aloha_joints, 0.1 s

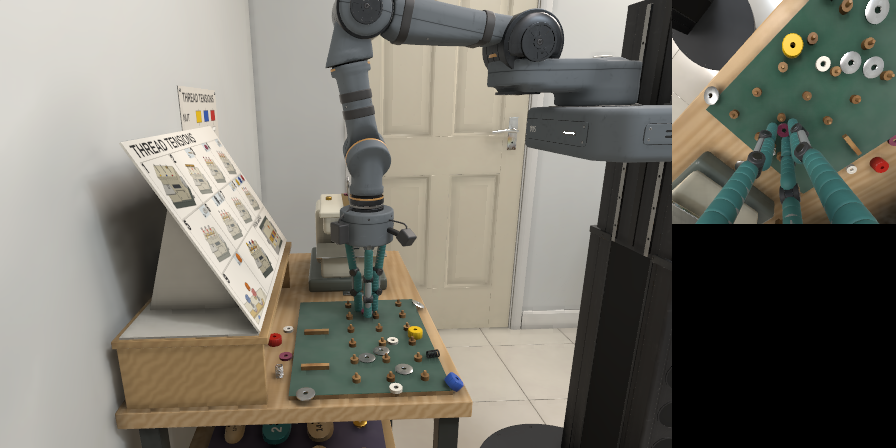R joints -8 3 72 118 2 -12 9, 492 50 28, 0 0 -100, -1 100 0, 20. Torso joints 866. Base. Camera 561 832 413, -2 -96 -26, -100 2 -2
[-0.143, 0.048, 1.257, 2.067, 0.038, -0.215, 0.153, 0.16, 0.866, 0.000, 0.000, 0.000]

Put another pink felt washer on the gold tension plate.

[-0.127, 0.048, 1.136, 2.154, 0.026, -0.173, 0.128, 0.08, 0.867, 0.000, 0.000, 0.000]
